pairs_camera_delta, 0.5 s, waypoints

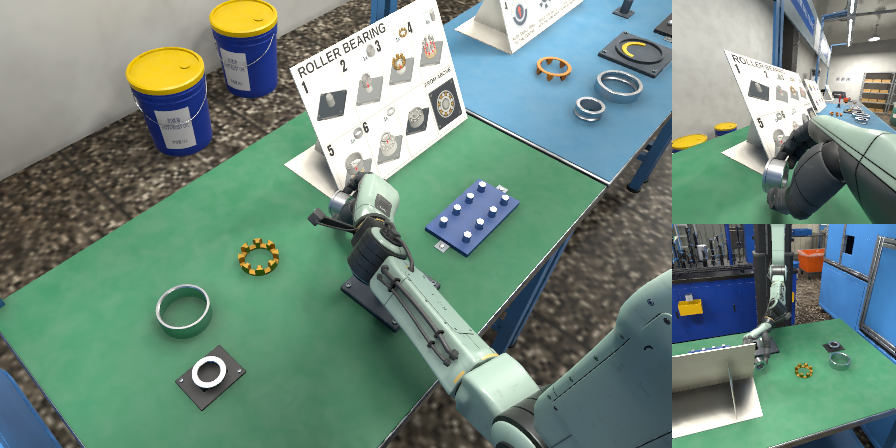R 19 -36 1036, -39 11 92, 51 -80 31, 41, tips 20 26 149, 30 85 150, 8 86 150, -13 51 67. Camera 818, 1 -66 -76

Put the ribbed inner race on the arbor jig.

position x=+20 y=+7 z=-60 rotation rx=-14.9 ry=+20.1 rz=-22.9 grip=-15 thumb thumb_x=+1 thumb_y=+15 thumb_z=-3 index index_x=+0 index_y=-6 index_z=-1 middle middle_x=+0 middle_y=-9 middle_z=-2 ring ring_x=+0 ring_y=+0 ring_z=+0
